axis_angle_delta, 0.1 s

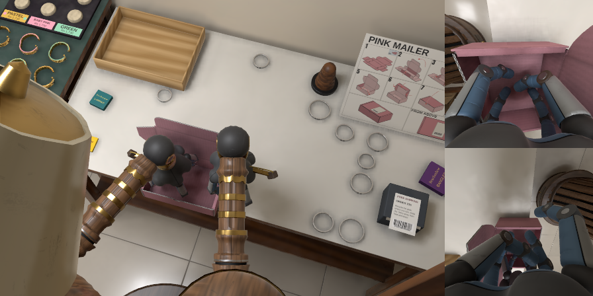R 534 -109 936, 0 0 -100, -72 69 0, 0, tips 0 35 121, 57 0 179, 8 25 174, -25 -3 175. L 541 79 840, 14 0 -99, 69 72 10, 20, tips 0 -1 159, 28 0 177, 2 -40 177, -40 3 177. Base. Camera 53 -246 2301, 39 13 -91, 30 -95 -1

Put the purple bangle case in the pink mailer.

right position: 0.0 -3.6 2.0; rotation: -0.42 0.90 0.11 0.4; thumb: 0.0 0.0 0.0; index: 0.0 0.0 0.0; middle: -0.1 0.0 0.0; ring: 0.1 0.0 0.0
left position: 0.6 -1.0 0.3; rotation: -0.02 -1.00 0.00 9.0; gripper: 5.0; thumb: 0.0 2.8 1.7; index: 0.6 0.0 0.1; middle: -0.1 -0.5 0.1; ring: -0.5 -0.3 0.1
base: 0.0 0.0 0.0
